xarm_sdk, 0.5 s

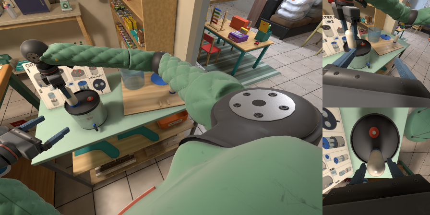R 792 -72 252, 0 0 -100, -99 12 0, 60. L 591 34 295, 38 -88 -29, -92 -38 -7, 110. Base. Camera 117 -56 733, 44 -45 -78, -71 -70 1
right.set_servo_cartesian([792.4, -72.1, 252.0, 179.8, 0.1, -97.1])
right.set_gripper_position(467)
left.set_servo_cartesian([591.3, 34.4, 294.7, -167.5, -72.4, -79.4])
left.set_gripper_position(850)
base.move(0.0, 0.0, 0.0)

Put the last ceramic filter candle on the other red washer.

right.set_servo_cartesian([767.5, -134.4, 315.0, 180.0, 0.0, -76.8])
left.set_servo_cartesian([590.7, 34.7, 294.9, -167.5, -72.4, -79.4])
base.move(-0.1, -0.1, 0.0)
